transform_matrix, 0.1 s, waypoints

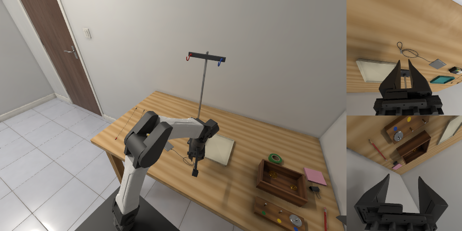R 421 -288 999, 74 24 -63, 17 83 53, 75. L 438 223 881, 26 20 -95, -49 87 4, 21. Camera 23 51 1518, 63 46 -62, 59 -81 0
right matrix: -0.651 0.174 0.739 0.421 0.499 0.832 0.243 -0.288 -0.573 0.527 -0.628 0.999; gripper: 0.075
left matrix: -0.831 -0.491 0.261 0.438 -0.453 0.870 0.196 0.223 -0.323 0.045 -0.945 0.881; gripper: 0.021

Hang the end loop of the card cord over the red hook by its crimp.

left matrix: -0.829 -0.490 0.269 0.443 -0.455 0.871 0.187 0.222 -0.326 0.033 -0.945 0.872
